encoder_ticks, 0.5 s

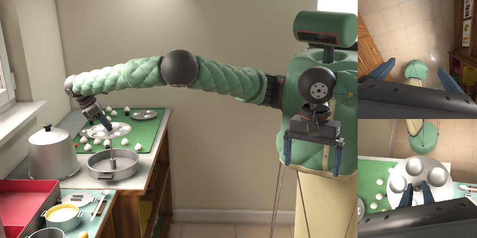R joints 113 4 102 97 -135 -94 -49, 489 -729 198, -36 36 -86, 70 72 1, 23. L joints 112 42 -91 110 110 -97 69, 686 133 322, 0 0 -100, 0 -100 0, 110. Torso joints 529. Base. Camera 1647 388 830, -77 -52 -36, -54 84 -5
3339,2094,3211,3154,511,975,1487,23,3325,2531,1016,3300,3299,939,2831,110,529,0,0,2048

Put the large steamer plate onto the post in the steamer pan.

3282,2111,3265,3163,569,1032,1486,0,3325,2532,1016,3300,3299,939,2831,110,529,0,0,2048
